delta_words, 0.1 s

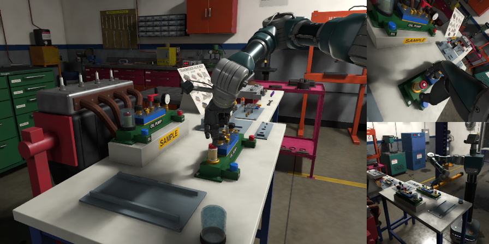R 86 272 747, 0 100 0, -10 0 99, 50, tips 15 14 125, 24 79 125, 6 79 125, -10 41 62, -22 40 57. Base. Camera 392, 0 28 96, 100 1 0

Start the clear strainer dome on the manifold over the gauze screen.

R left 4 up 9 near 40 ccw 3 open 11t500495500i500506500m500506500r500500502l500500501 B500500500
